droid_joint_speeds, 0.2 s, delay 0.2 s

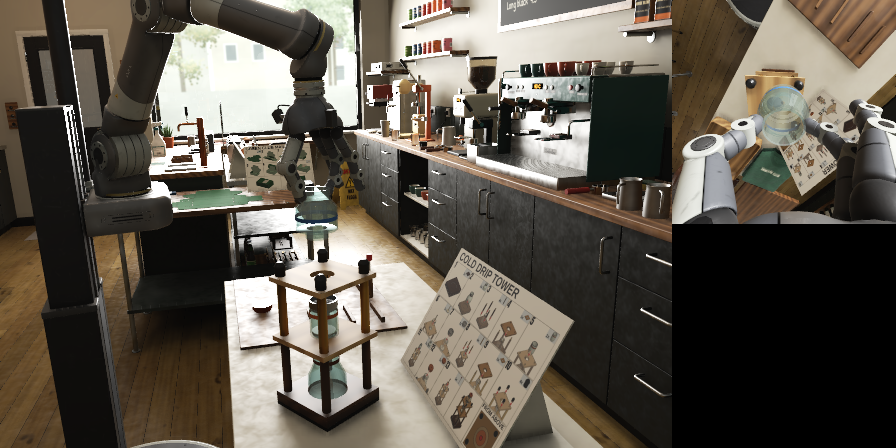R joints 56 28 3 81 -25 84 -103, 422 -481 1225, 1 2 -100, 90 44 2, 51, tips 0 -39 175, 30 94 177, 0 36 177, -30 95 176. Torso joints 886. Base. Camera 119 -1527 1427, 30 92 -25, 95 -32 -4

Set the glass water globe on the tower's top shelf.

[0.03, 0.14, 0.00, 0.04, 0.08, -0.23, 0.05, 0.76, 0.000, 0.000, 0.000, 0.000, 0.000, 0.000, 0.000, 0.000, 0.000, 0.000, 0.000, 0.000, 0.000, 0.000, 0.000, 0.00]
